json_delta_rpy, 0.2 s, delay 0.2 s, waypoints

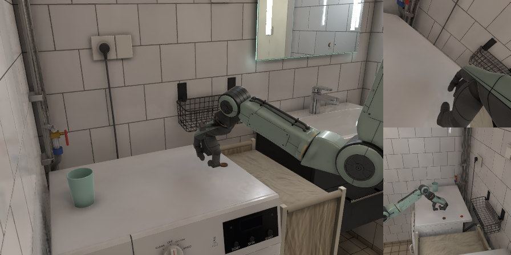R 565 203 32, 0 0 -100, 100 6 0, 19, tips 22 30 128, 23 83 130, 8 53 89, -14 48 80. Camera -280 619 474, 87 -38 -32, -40 -91 -3

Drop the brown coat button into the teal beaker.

{"arm": {"position": {"x": -1.0, "y": -32.2, "z": -1.1}, "rotation": {"roll": -0.1, "pitch": -0.1, "yaw": -0.4}, "thumb": {"thumb_x": -0.1, "thumb_y": -0.1, "thumb_z": 0.0}, "index": {"index_x": -0.2, "index_y": -0.4, "index_z": 0.7}, "middle": {"middle_x": 0.0, "middle_y": 0.1, "middle_z": 0.0}, "ring": {"ring_x": 0.0, "ring_y": 0.0, "ring_z": 0.1}}}
